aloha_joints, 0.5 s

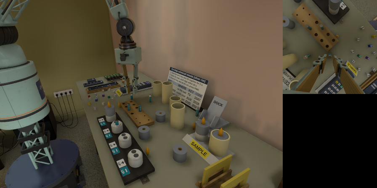R joints 30 46 115 1 19 -69, 628 -346 69, 0 1 -100, -62 79 1, 30. Torso joints 154. Base. Camera 324 -1138 430, 38 82 -42, 89 -44 -6
[0.526, 0.808, 2.011, 0.010, 0.328, -1.201, 0.17, 0.154, 0.000, 0.000, 0.000]

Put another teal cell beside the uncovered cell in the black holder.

[0.526, 0.822, 2.016, 0.013, 0.301, -1.204, 0.06, 0.154, 0.000, 0.000, 0.000]
